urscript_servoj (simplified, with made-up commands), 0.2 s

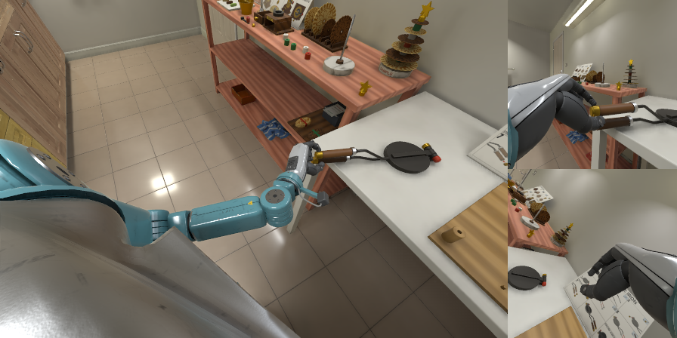R joints 51 24 -8 111 30 -80 8, 624 -241 290, 49 11 -87, 84 19 50, 12, tips 15 28 124, 15 67 126, 6 44 74. L joints 15 19 -39 107 -56 -54 119, 560 140 69, 81 -30 -50, -55 -67 -49, 15, tips 16 -26 124, 16 -69 125, 7 -44 66. Torso joints 274. Base. Head 38 52. Camera 140 46 521, 48 38 -79, 62 -79 0
right: servoj([0.8947, 0.4221, -0.1338, 1.9412, 0.5285, -1.3974, 0.1468])
right: rq_move(223)
right: set_thumb([0.015, 0.028, 0.124])
right: set_index([0.015, 0.067, 0.126])
right: set_middle([0.006, 0.044, 0.074])
left: servoj([0.2688, 0.3311, -0.6867, 1.8718, -0.9802, -0.9500, 2.0760])
left: rq_move(214)
left: set_thumb([0.016, -0.026, 0.124])
left: set_index([0.016, -0.069, 0.125])
left: set_middle([0.007, -0.044, 0.066])
set_torso([0.274])
set_base([0.000, 0.000, 0.0000])
set_head([0.6629, 0.9154])

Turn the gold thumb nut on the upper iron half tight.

right: servoj([0.8968, 0.4218, -0.1345, 1.9405, 0.5282, -1.3988, 0.1471])
right: rq_move(222)
right: set_thumb([0.015, 0.028, 0.125])
right: set_index([0.016, 0.067, 0.126])
left: servoj([0.3122, 0.3370, -0.5711, 1.9928, -0.4140, -1.0829, 1.9460])
left: rq_move(203)
left: set_thumb([0.016, -0.025, 0.124])
left: set_index([0.015, -0.074, 0.125])
left: set_middle([0.006, -0.044, 0.072])
set_base([0.000, 0.000, 0.0001])
set_head([0.6642, 0.9147])
